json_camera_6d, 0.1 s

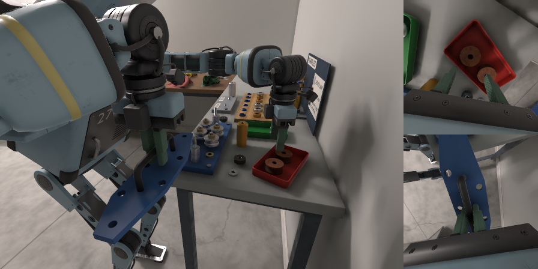R -84 42 380, 4 89 46, 96 10 -28, 12. L 228 19 610, 4 89 44, -9 45 -89, 62. Base. Camera 374, -4 -89 -45
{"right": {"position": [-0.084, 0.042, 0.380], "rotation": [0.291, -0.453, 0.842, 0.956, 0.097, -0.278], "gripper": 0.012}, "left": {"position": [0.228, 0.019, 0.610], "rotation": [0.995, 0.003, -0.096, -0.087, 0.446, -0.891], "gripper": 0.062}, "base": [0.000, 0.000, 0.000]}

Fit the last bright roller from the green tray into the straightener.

{"right": {"position": [-0.085, 0.037, 0.379], "rotation": [0.291, -0.452, 0.843, 0.956, 0.097, -0.278], "gripper": 0.000}, "left": {"position": [0.252, -0.008, 0.668], "rotation": [0.998, -0.056, 0.021, 0.044, 0.443, -0.895], "gripper": 0.062}, "base": [0.000, 0.000, 0.000]}
